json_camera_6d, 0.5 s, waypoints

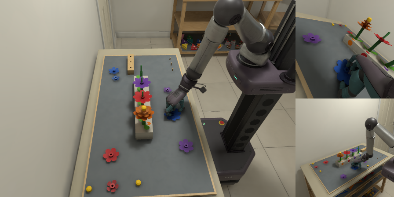R 142 82 1054, 1 82 58, -86 30 -41, 32, tips 15 14 108, 16 79 109, 6 44 74, -10 40 66, -22 39 60. Base. Camera 819, 2 -70 -72
{"arm": {"position": [0.142, 0.082, 1.054], "rotation": [0.509, 0.491, -0.707, -0.861, 0.302, -0.410], "gripper": 0.032, "thumb": [0.015, 0.014, 0.108], "index": [0.016, 0.079, 0.109], "middle": [0.006, 0.044, 0.074], "ring": [-0.010, 0.040, 0.066], "little": [-0.022, 0.039, 0.060]}, "base": [0.000, 0.000, 0.000]}

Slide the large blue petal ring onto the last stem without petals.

{"arm": {"position": [0.141, 0.083, 1.054], "rotation": [0.510, 0.494, -0.704, -0.860, 0.295, -0.416], "gripper": 0.026, "thumb": [0.016, 0.017, 0.107], "index": [0.017, 0.074, 0.108], "middle": [0.006, 0.043, 0.074], "ring": [-0.010, 0.040, 0.066], "little": [-0.021, 0.039, 0.059]}, "base": [0.000, 0.000, 0.000]}
